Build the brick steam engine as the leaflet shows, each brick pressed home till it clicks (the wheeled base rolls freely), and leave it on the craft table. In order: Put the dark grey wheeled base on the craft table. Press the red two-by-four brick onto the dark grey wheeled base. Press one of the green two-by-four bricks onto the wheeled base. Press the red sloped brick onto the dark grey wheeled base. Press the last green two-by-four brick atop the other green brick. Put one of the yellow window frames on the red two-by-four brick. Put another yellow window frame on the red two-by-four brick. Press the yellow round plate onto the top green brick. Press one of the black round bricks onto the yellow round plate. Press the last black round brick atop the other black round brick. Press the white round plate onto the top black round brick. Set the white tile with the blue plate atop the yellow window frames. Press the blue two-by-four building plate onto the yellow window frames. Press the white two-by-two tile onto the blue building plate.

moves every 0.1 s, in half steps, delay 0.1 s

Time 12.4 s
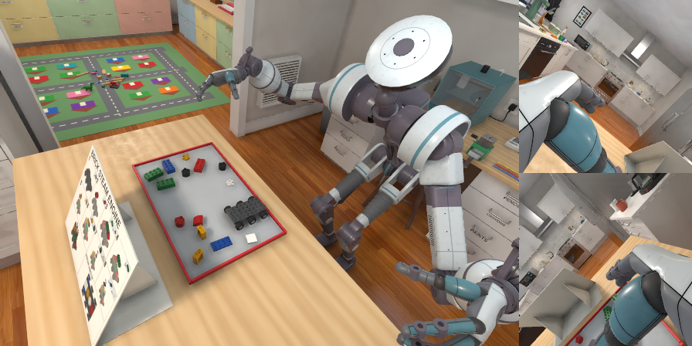C543 R475632501500525403400508503119t521486652i530630654m506630655e563685625 L585622305408525530535516593119t521513652i530370654m506370654e687712358

hold
Li499500500m500502500
Li497500500m500524498
Li494500500m500554482
Li493500499m502568454
Lm503550448
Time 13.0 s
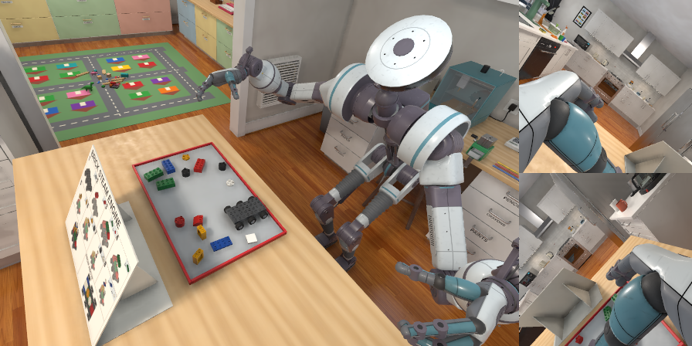C543 R475632501500525403400508503119t521486652i530630654m506630655e563685625 L585622305408525530535516593103t521514652i526371653m505409646e687712358

Lm502523461
hold
Lm500502492
Lm500500494
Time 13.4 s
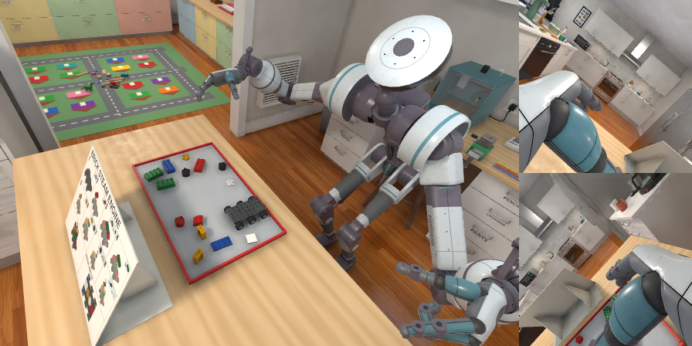C543 R475632501500525403400508503119t521486652i530630654m506630655e563685625 L585622305408525530535516593083t521514652i522375654m508446598e687712358

R500496500 L500496500
R500488500e500492498 L500486500e516482498
R500474500e500482498 L502474500e526466497
R502462502e500468498 L502462502e530454497
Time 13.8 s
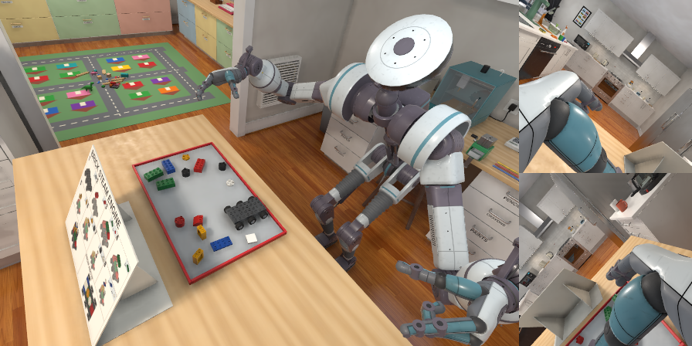C543 R474631501500525403400508503119t521486652i530630654m506630655e562684625 L585620305408525530535516593084t521514652i522375654m508445593e688711357

R502454502e498460500 L502456502e526448495
R500446500e494452501 L500444502e523440491
R500444500e492450501 L500444500e519440492
R500448500e496454500 L500450500e515446494
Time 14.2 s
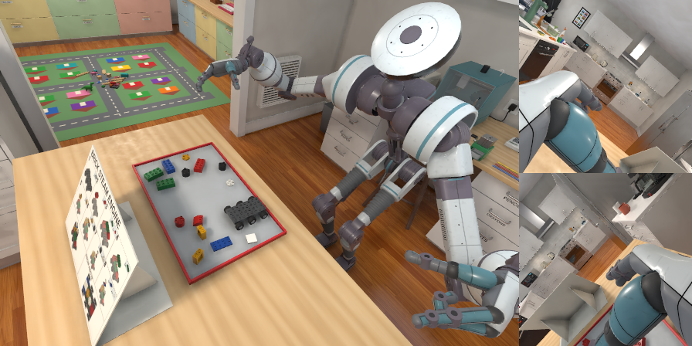C543 R475621501500525403400508502119t521486652i530630654m506630655e562677624 L585610305408525530535516592084t521514652i522375654m508445593e693700356

R500454500500500502500e498458500 L500454498500500502500e512452499
R500454500e498458500 L500454500e510452499
R500458500e500460500 L500458500e508454499
R500456500e498458498 L500456500e508452499
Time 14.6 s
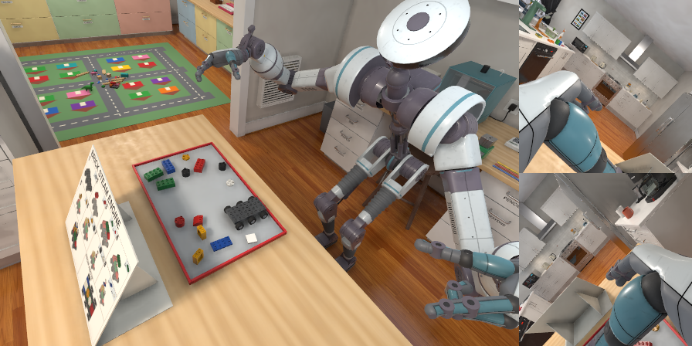C543 R475611501499525403400507502119t521486652i530630654m506630655e561668625 L585600305408524530535516592084t521514652i522375654m508445593e696689355

R500454500e498458498 L500454500e508450499
R500450500e498454498 L500450500e508448497
R500456500e500456500 L502456500e506452501
R500456500e500456500 L502456500e506452501
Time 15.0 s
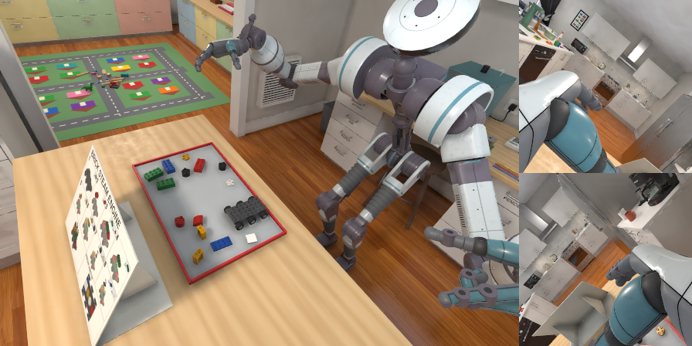C543 R475602501499525403400507502119t521486652i530630654m506630655e560659624 L585592305408524530535516592084t521514652i522375654m508445593e697679355

R500456500e500458500 L500456500e506452501
R500452500e500454500 L500452500498500500500e508448499
R500454500e500454500 L500452500e508448501
R500454500e502454500 L500454500e508448503
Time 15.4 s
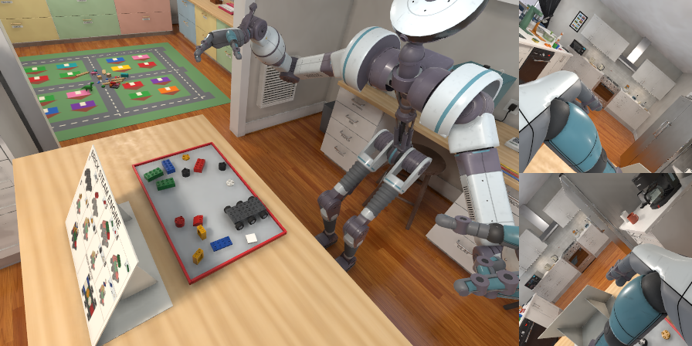C543 R475592501499525403400507502119t521486652i530630654m506630655e560650624 L585582305408524530535517592084t521514652i522375654m508445593e698669355

R500456500e504454500 L500456500e508448503
R500456500e504454500 L500458500e509448505
R500464498e506456501 L500464500e511452509
R500476498e512464501 L498476500502500498500e511458513
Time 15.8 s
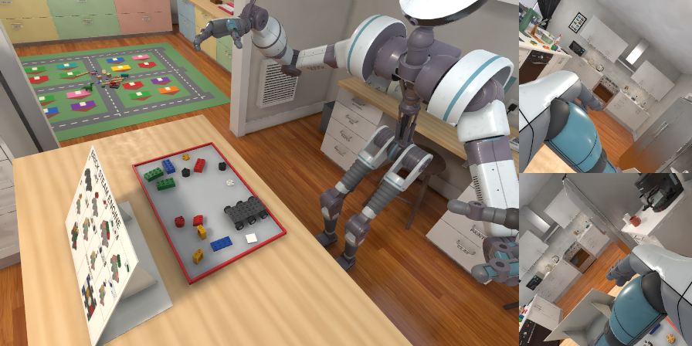C543 R475583501499525403400507502119t521486652i530630654m506630655e560641624 L585573305408524530535517592084t521514652i522375654m508445593e700659356

R498492498500500498500e510476501 L496492498e513472511
R498500500 L498502498e511488505
hold
R500498500
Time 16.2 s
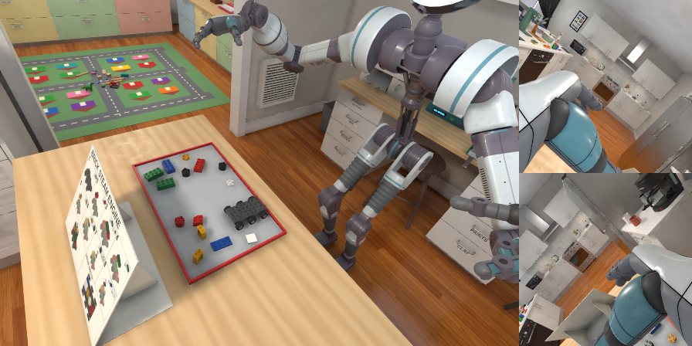C543 R475582501500525403400508502119t521486652i530630654m506630655e562636624 L585572305408525531535515592084t521514652i522375654m508445593e702653358

hold
hold
hold
B507500493
B520500480
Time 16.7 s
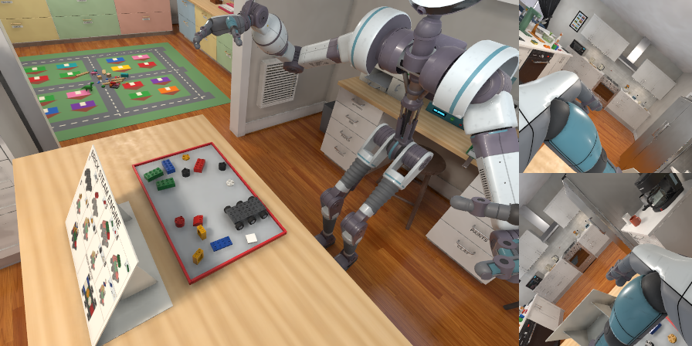C543 R475582501500525403400508502119t521486652i530630654m506630655e562636624 L585571305408525530535516592084t521514652i522375654m508445593e703653358

B536499463
B550498450
B559497442
B561497441
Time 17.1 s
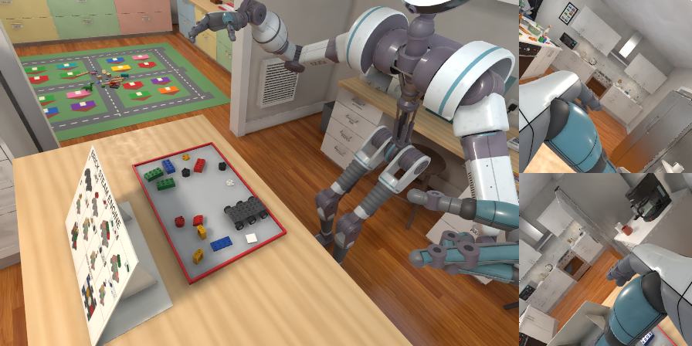C543 R466581512491525404401507511119t521486652i530630654m506630655e563636626 L559571306411524538542516589084t521514652i522375654m508445593e680653348

B555497445
R504496504500500500500 B544498456
B528499470
R510492503 B512499487
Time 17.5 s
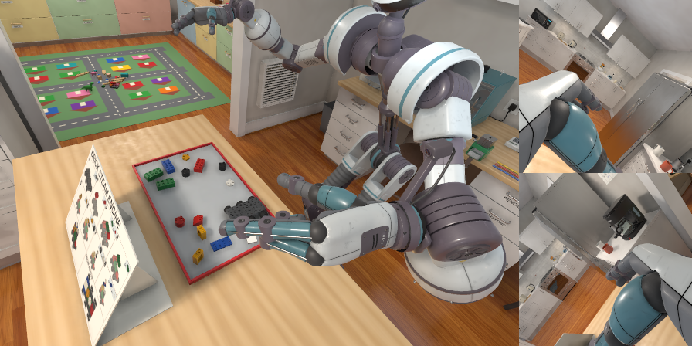C543 R449582528478525406403508525119t521486652i530630654m506630655e564636629 L512572312417525551555515582084t521514652i522375654m508445593e636653337

L512494501
hold
hold
hold
